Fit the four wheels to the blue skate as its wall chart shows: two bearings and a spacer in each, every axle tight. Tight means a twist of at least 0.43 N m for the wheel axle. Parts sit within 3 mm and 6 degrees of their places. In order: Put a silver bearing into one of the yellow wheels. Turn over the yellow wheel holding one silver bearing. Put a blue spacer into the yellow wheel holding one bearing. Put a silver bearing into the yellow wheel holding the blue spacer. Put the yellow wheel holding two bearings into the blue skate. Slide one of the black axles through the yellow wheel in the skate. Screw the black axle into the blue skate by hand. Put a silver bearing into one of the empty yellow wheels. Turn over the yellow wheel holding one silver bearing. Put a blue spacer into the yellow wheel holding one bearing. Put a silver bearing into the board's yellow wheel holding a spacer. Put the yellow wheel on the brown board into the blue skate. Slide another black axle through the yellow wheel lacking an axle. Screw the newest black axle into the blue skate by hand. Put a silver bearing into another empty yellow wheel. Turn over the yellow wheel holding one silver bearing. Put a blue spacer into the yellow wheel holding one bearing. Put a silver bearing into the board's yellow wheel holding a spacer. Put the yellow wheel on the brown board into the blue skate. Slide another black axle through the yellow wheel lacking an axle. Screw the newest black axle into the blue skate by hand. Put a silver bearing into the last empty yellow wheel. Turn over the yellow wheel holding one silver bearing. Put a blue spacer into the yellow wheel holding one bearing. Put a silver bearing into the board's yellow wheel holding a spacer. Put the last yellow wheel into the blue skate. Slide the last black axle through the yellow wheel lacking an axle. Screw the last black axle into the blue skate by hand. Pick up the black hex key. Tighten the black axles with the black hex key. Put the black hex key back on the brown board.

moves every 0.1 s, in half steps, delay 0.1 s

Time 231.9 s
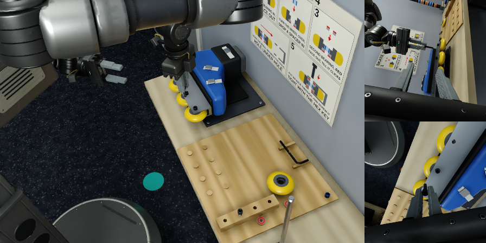C548 R483685447500600499542501591012e520591404 L435684467591500460500600500046e328637505

R477498605503420501500
R478498593503426501500
R484498566502444499500
R491500539500466500500
R497500517500484500500
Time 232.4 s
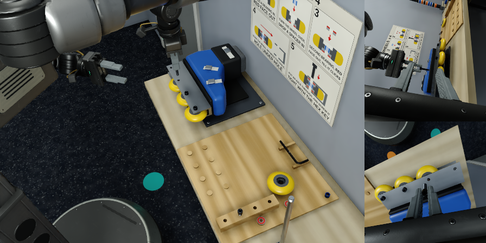C548 R478684471500600500479500598012e508588425 L434684467591500460500600500046e328637505

hold
hold
hold
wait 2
R500500500500498500500
hold
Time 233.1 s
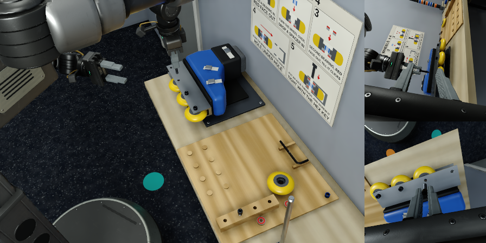C548 R477684472500600500475500597012e507588427 L435684467591500460500600500046e328637505

hold
R500510500
R500520500
R500528500
R500528500
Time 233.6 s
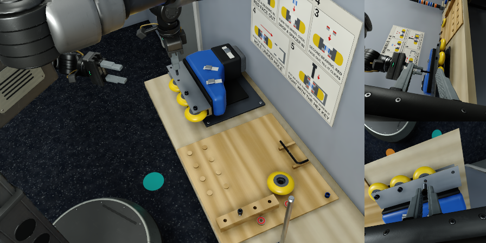C548 R478687472500600500474500597012e506590427 L435684467591500460500600500046e328637505

R500520500
R498512501
R497508499
R500508500
R500514500
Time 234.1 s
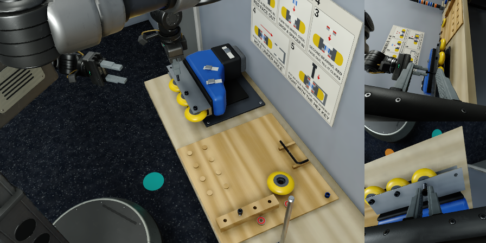C548 R477692472500600500474500597012e505593428 L435684467591500460500600500046e328637505

R500522500
R500526500
R500528500
R500524500
R500514500
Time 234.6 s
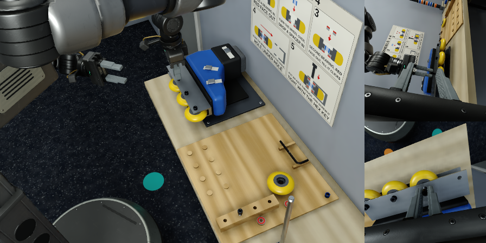C548 R477698472500600500474500597012e503597428 L435684467591500460500600500046e328637505

R500506500
hold
hold
hold
R500504500500550500500
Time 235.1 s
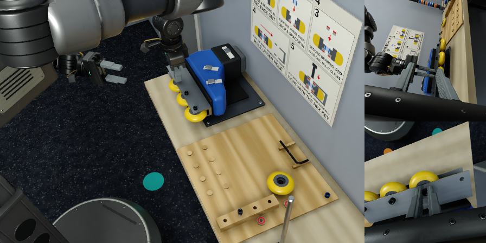C548 R478699472500600500474500597012e503598428 L434684467591500460500600500046e328637505

R500504500500598500500
R500504500502616499500
R500504500502618499500
R500504500501618502500
R500504500501618502500
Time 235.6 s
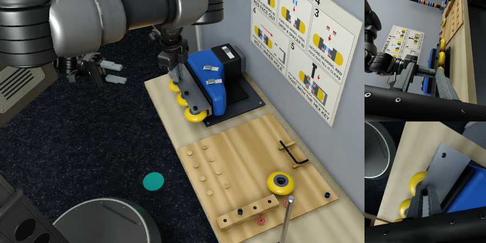C548 R478699472500600500560500580012e503603425 L435684467591500460500600500046e328637505

R500504500500618500500e499518492
R500504500500618500500e499506498
R500504500500618500500e500502500
R500504500500620500500e499504498
R499504498500618500500e500500500
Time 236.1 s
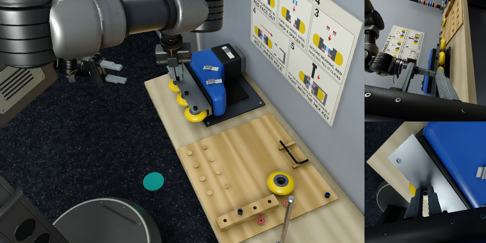C548 R478699472500600500598500481012e503606423 L434684467591500460500600500046e328637505

R499504498500616500500
R499504498500616500500e498504501
R497504499500616500500
R497504499500618500500e498500501
R497504499501618502500e501498502
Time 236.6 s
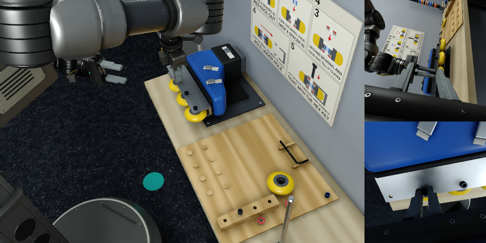C548 R478699472501600500528500404012e503607423 L435684467591500460500600500046e328637505

R497504499501618502500e501498502
R497504499501620502500e499500503
R497504499499618503500
R497504499501618502500e498504501
R498504501500616500500
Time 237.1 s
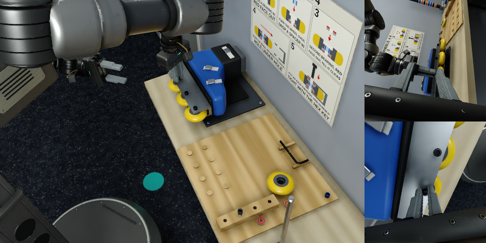C548 R478699472500600500427500432012e503607423 L435684467591500460500600500046e328637505

R498504501500616500500e497500503
R498504501501618502500e500500500
R498504501501618502500e500500500
R498504501501618502500
R498504501500610500500e497518493
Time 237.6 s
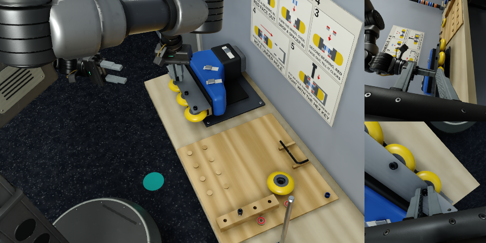C548 R478700472500600500406500534012e503607423 L435684467591500460500600500046e328637505

R498504501500568500500
R498504501501524502500
hold
hold
R500504500500500500515
R500504500500500500509
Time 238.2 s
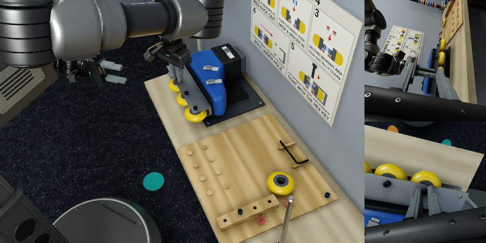C548 R478700472500600500428500569012e503609422 L435684467591500460500600500046e328637505

hold
hold
R500500500500474500500
R499498498500426500500
R498498501500392500500e503474512
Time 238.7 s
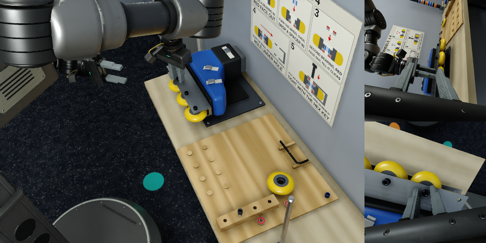C548 R478700472500600500418500558021e503609423 L435684467591500460500600500046e328637505

R500500500500382500500
R500500500500382500500
R500498500500382500500
R500498500500382500500e500470515
R500500500500382500500
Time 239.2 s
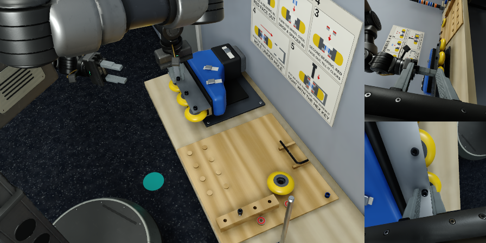C548 R478700472500600500412500453021e503603425 L435684467591500460500600500046e328637505

R498500501500382500500
R500500500500382500500e498468514
R500498500500382500500
R500498500500382500500
R499500498500382500500
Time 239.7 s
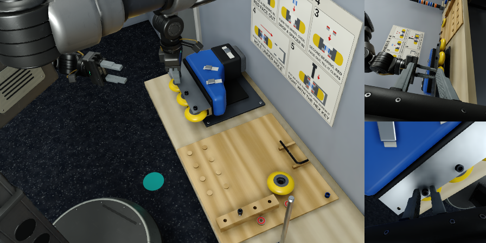C548 R477700472500600500504500400021e502595430 L435684467591500460500600500046e328637505

R500500500500382500500
R500500500500382500500e495488509
R500500500500382500500e500498500
R502500499500384500500e504504494
R502498499500382500500e503500497
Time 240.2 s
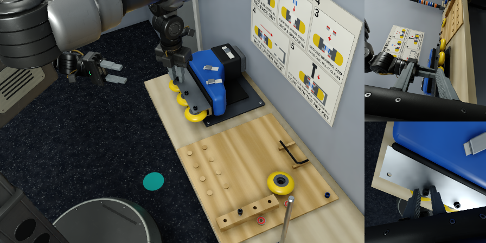C548 R477700472500600500592500460021e501590432 L435684467591500460500600500046e328637505

R500500500500380500500e500498500
R498500501500380500500e500498500
R498500501500382500500e500496500
R500500500500382500500e500496500
R500500500500408500487
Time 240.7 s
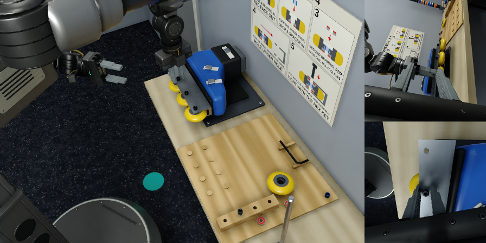C548 R477700472500600500576500566021e501590432 L435684467591500460500600500046e328637505

R500500500500456500500
R500498500
hold
hold
hold
R499500498500526500500
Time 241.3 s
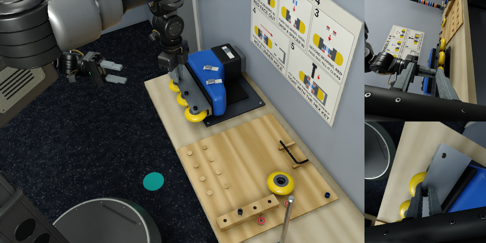C548 R477700472500600500552500585012e501589433 L435684467591500460500600500046e328637505

R499500498500574500500
R499500498500608500500
R499500498500618500500
R499500498500618500500
R499500498500618500500
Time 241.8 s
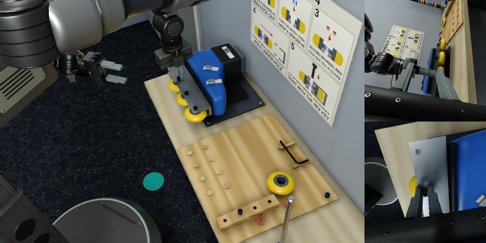C548 R478700473500600500595500532012e502595430 L435684467591500460500600500046e328637505

R499500498500618500500
R497500497501620502500
R497500497501620502500
R497500497500618500500e500522489
R497500497498618501500
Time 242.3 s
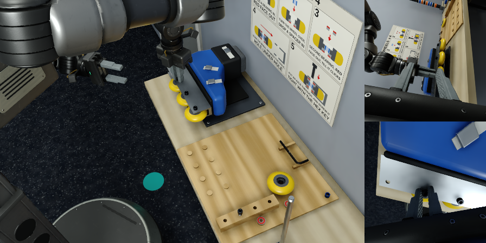C548 R478700472500600500569500428012e504603425 L435684467591500460500600500046e328637505

R497500499499620503500
R497500499501618502500e498516495
R497500499500618500500e497506499
R497500499500618500500e499500503
R496500500500618500500
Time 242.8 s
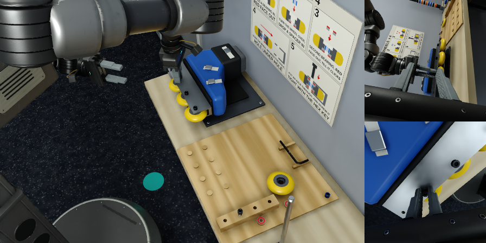C548 R478700472500600500466500406012e503607423 L435684467591500460500600500046e328636505

R496500500500618500500e498502501
R498500501501620502500e500498500
R498500501501618502500e501496502
R498500501500618500500e500500500
R498500501500618500500e500500500
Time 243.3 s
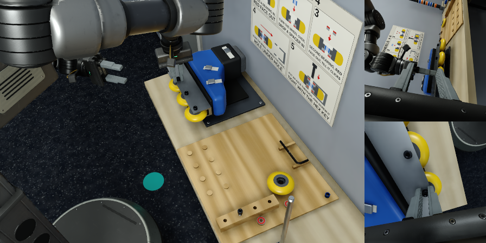C548 R478700472500600500400500490012e503607423 L435684467591500460500600500046e328637505

R498500501500620500500
R498500501500592500500
R500500500500542500500
hold
R500500500500502500500
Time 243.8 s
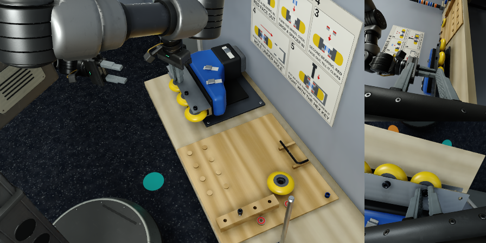C548 R477700472500600500428500569012e502610422 L435684467591500460500600500046e328637505

hold
hold
R500500500500498500515
R500500500500490500509
R500500500501450502500
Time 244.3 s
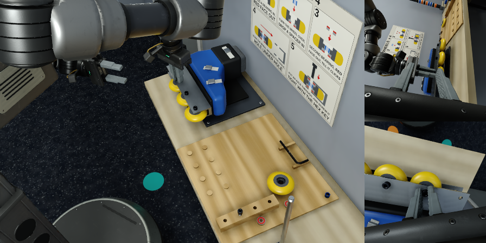C548 R477700472500600500428501570013e502610422 L435684467591500460500600500046e328637505

R500498500501406502500e506476508
R500498500500386500500
R498498501502382499500
R498500501500382500500
R500500500500382500500e500470515
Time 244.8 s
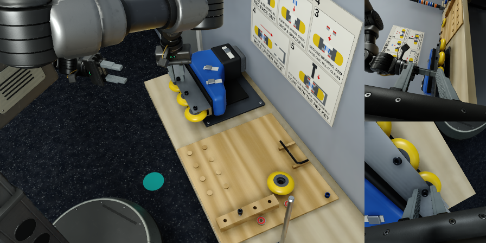C548 R477700472500600500400500495021e503605424 L435684467591500460500600500046e328637505

R500500500500382500500
R500498500500382500500
R500498500500382500500
R500498500500382500500e495468518
R499500498500382500500
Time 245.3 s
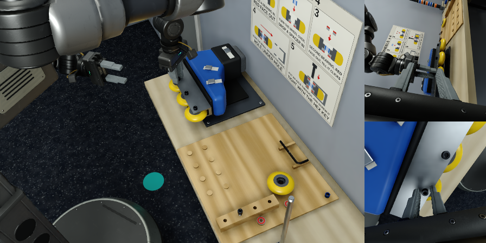C548 R477700472500600500461500408021e503598428 L435684467591500460500600500046e328637505

R500500500500382500500
R500500500500382500500
R500498500500380500500e494484511
R500498500500382500500e499492503
R499500498501382502500e502498499
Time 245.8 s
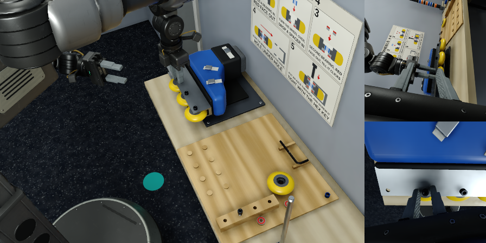C548 R477700472500600500566500425021e501591432 L435684467591500460500600500046e328637505

R500500500501382502500e502498499
R502500499500384500500e500502500
R500498500500382500500e500502500
R500498500500380500500e500498500
R500500500500382500500e501500497
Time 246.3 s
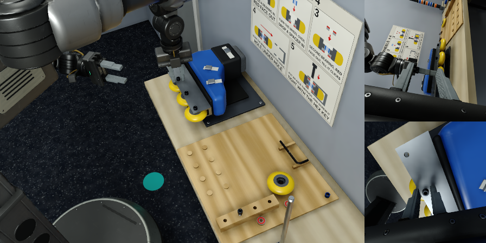C548 R477700472500600500596500526021e501591432 L435684467591500460500600500046e328637505

R500500500500390500487e501500497
R500500500500430500500
hold
hold
R500500500500500500500
